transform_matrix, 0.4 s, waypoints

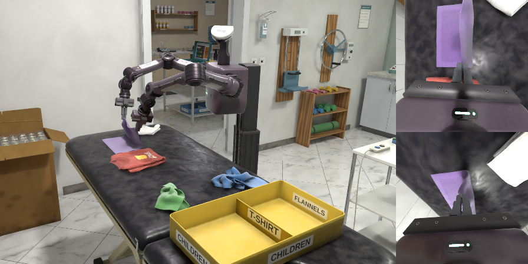R 625 -218 967, 11 37 -92, -98 -13 -17, 3. L 563 41 970, 24 -43 -87, -96 -20 -17, 2. Base. Camera 724 1973 1576, -24 -92 -31, -97 25 2
right matrix: 0.186 -0.977 0.108 0.625 -0.918 -0.134 0.374 -0.218 -0.351 -0.169 -0.921 0.967; gripper: 0.003
left matrix: 0.096 -0.965 0.244 0.563 -0.879 -0.197 -0.433 0.041 0.466 -0.173 -0.868 0.970; gripper: 0.002
base: 0.000 0.000 0.000

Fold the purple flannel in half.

right matrix: 0.241 -0.958 0.153 0.687 -0.905 -0.165 0.392 -0.204 -0.350 -0.233 -0.907 0.939; gripper: 0.000
left matrix: 0.100 -0.943 0.317 0.626 -0.880 -0.232 -0.414 0.058 0.464 -0.237 -0.853 0.943
